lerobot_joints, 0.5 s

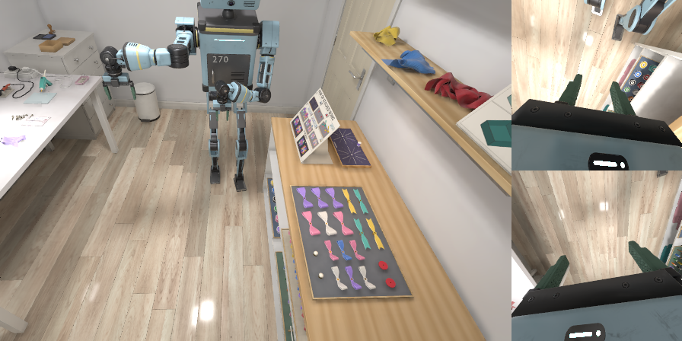R joints 105 -2 90 94 88 90 88, 374 -580 263, 0 0 -100, 0 100 0, 110. L joints 35 -2 -62 104 20 -115 69, 275 -55 55, 1 -1 -100, 0 100 -1, 52. Torso joints 496. Base. Camera 1698 -145 969, -70 17 -69, 16 98 8
{"right_j1.pos": 104.9, "right_j2.pos": -1.6, "right_j3.pos": 90.0, "right_j4.pos": 93.7, "right_j5.pos": 88.0, "right_j6.pos": 89.9, "right_j7.pos": 87.9, "right_grip.pos": 100, "left_j1.pos": 35.1, "left_j2.pos": -2.2, "left_j3.pos": -61.7, "left_j4.pos": 104.1, "left_j5.pos": 20.3, "left_j6.pos": -114.9, "left_j7.pos": 69.1, "left_grip.pos": 47, "t1.pos": 495.7, "forward.pos": 0.0, "left.pos": 0.0, "turn_left.pos": 0.0}

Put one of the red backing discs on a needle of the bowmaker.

{"right_j1.pos": 104.9, "right_j2.pos": -1.7, "right_j3.pos": 90.0, "right_j4.pos": 93.6, "right_j5.pos": 88.0, "right_j6.pos": 89.9, "right_j7.pos": 88.1, "right_grip.pos": 100, "left_j1.pos": 35.1, "left_j2.pos": -2.2, "left_j3.pos": -61.7, "left_j4.pos": 104.0, "left_j5.pos": 20.4, "left_j6.pos": -114.9, "left_j7.pos": 69.1, "left_grip.pos": 47, "t1.pos": 495.8, "forward.pos": 138.3, "left.pos": -4.2, "turn_left.pos": -0.4}
